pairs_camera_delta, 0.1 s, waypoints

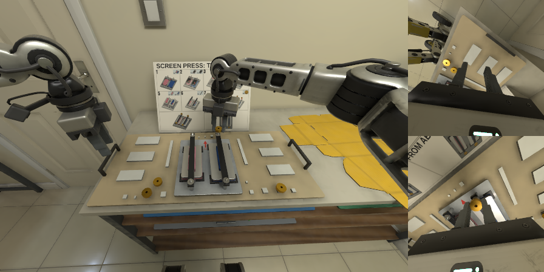R 56 -31 511, 0 75 66, 95 21 -24, 25. L -264 25 367, 1 75 66, -38 -61 69, 38. Base. Camera 1231, 0 -75 -66

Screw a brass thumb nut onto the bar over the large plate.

R: position x=-1 y=+8 z=+7 rotation rx=+0.2 ry=+0.4 rz=+0.2 grip=-4 | L: position x=+0 y=+0 z=+0 rotation rx=+0.0 ry=+0.3 rz=+0.3 | base forward=+0 left=+0 turn_left=+0.0
